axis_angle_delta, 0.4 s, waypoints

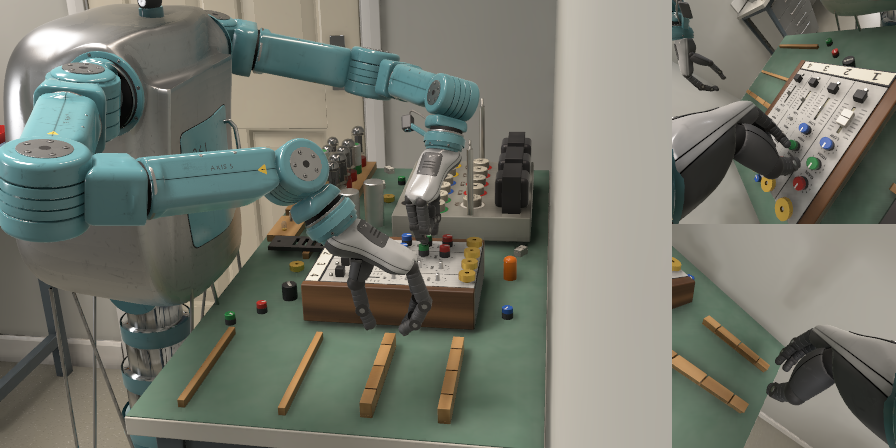R 484 -331 134, 0 0 -100, 100 0 0, 30, tips 15 24 124, 24 69 126, 6 69 125. L 485 33 104, 5 15 -99, 28 95 16, 9, tips 15 -27 124, 16 -60 124, 7 -44 74. Base. Camera 675 -1301 643, -23 90 -36, 97 23 -6

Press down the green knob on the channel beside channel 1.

right position: 0.1 0.0 -0.1; rotation: -0.25 0.97 0.01 0.1; thumb: 0.0 0.0 0.0; index: 0.0 0.1 0.0; middle: 0.0 0.0 0.0
left position: 0.1 0.3 -1.8; rotation: 1.00 0.06 -0.03 0.8; gripper: 1.5; thumb: 0.0 0.0 0.0; index: -0.3 -1.1 0.3; middle: 0.0 0.0 0.0
base: 0.0 0.0 0.0
